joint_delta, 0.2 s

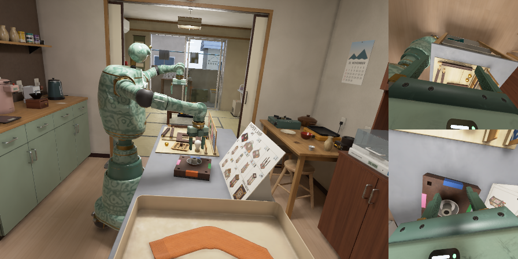R joints 96 60 -102 83 -116 92 -115, 514 -417 942, 0 0 -100, 94 35 0, 60. L joints 144 75 -121 121 -113 119 93, 369 357 1122, 0 -1 -100, 100 -1 0, 110. Torso joints 342. Base. Camera 442 -1564 1405, 4 95 -30, 100 -2 7

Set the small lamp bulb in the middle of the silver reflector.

R510447502532497515483500 L500500500499500499500500
